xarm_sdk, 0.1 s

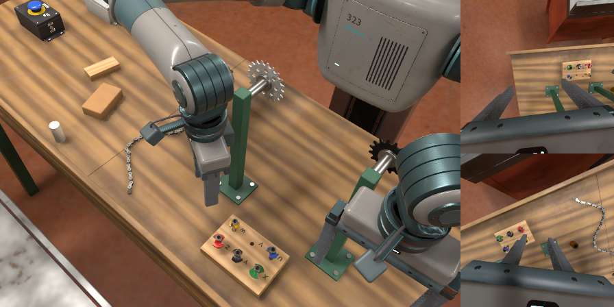R 605 -85 160, -1 0 -100, -56 -83 1, 55. L 638 231 251, 0 0 -100, 0 -100 0, 128. Camera 943 204 836, -50 -35 -79, -61 79 3
right.set_servo_cartesian([605.2, -85.1, 159.9, 179.4, 0.5, -34.4])
right.set_gripper_position(367)
left.set_servo_cartesian([638.1, 231.0, 250.5, -179.9, 0.1, 0.1])
left.set_gripper_position(850)

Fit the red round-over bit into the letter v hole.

right.set_servo_cartesian([629.2, -38.4, 121.9, 180.0, -0.3, -43.9])
right.set_gripper_position(334)
left.set_servo_cartesian([638.0, 231.2, 250.6, -180.0, 0.1, 0.1])
